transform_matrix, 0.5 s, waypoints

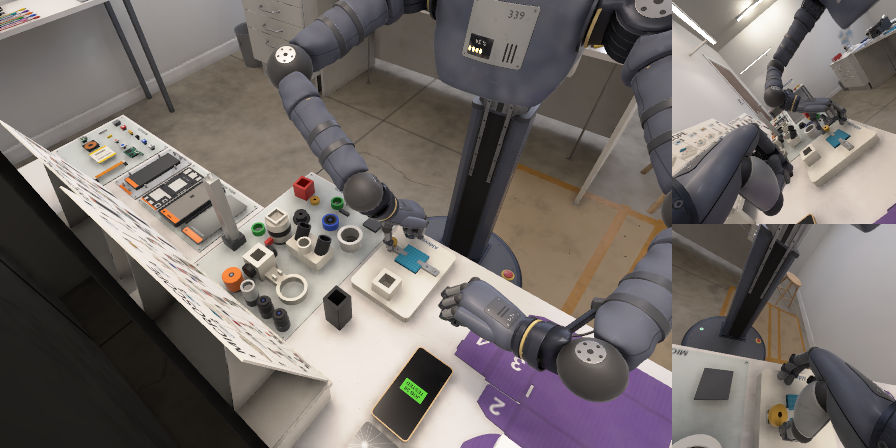R 408 -24 40, 0 0 -100, -86 51 0, 49, tips -6 8 121, 23 72 125, 7 72 125, -10 40 66, -22 39 60. L 572 166 146, -11 -49 -87, 18 85 -50, 0, tips 21 -44 80, 18 -47 124, 6 -44 74, -10 -40 66, -22 -39 60. Base. Camera 942 231 754, -50 -42 -75, -59 80 -5
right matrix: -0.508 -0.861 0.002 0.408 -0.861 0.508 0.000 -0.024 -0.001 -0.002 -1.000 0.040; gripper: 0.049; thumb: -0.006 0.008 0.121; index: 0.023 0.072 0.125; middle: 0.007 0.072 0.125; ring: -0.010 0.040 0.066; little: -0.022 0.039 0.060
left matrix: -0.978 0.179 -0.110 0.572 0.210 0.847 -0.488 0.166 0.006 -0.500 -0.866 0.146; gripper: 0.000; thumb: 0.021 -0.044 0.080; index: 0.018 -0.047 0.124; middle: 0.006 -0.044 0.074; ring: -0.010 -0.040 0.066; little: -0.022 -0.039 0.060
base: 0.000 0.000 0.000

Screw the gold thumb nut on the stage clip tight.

right matrix: -0.503 -0.864 -0.002 0.421 -0.864 0.503 0.000 -0.012 0.001 0.002 -1.000 0.040; gripper: 0.026; thumb: 0.017 0.031 0.123; little: -0.021 0.039 0.060
left matrix: -0.978 0.180 -0.109 0.571 0.210 0.847 -0.489 0.167 0.004 -0.501 -0.866 0.147; thumb: 0.022 -0.045 0.081; index: 0.017 -0.048 0.125; middle: 0.006 -0.043 0.074
